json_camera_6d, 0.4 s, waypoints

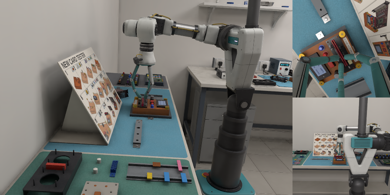R -11 -7 1086, -6 95 31, -51 -29 81, 16, tips 0 -13 197, 14 8 199, -12 7 198. Base. Camera 398, 6 -95 -31
{"arm": {"position": [-0.011, -0.007, 1.086], "rotation": [-0.857, 0.110, -0.504, -0.513, -0.291, 0.808], "gripper": 0.016, "thumb": [0.000, -0.013, 0.197], "index": [0.014, 0.008, 0.199], "middle": [-0.012, 0.007, 0.198]}, "base": [0.000, 0.000, 0.000]}

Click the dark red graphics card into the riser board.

{"arm": {"position": [-0.011, -0.012, 1.084], "rotation": [-0.856, 0.110, -0.504, -0.513, -0.291, 0.808], "gripper": 0.020, "thumb": [0.000, -0.017, 0.199], "index": [0.015, 0.008, 0.200], "middle": [-0.015, 0.008, 0.200]}, "base": [0.000, 0.000, 0.000]}
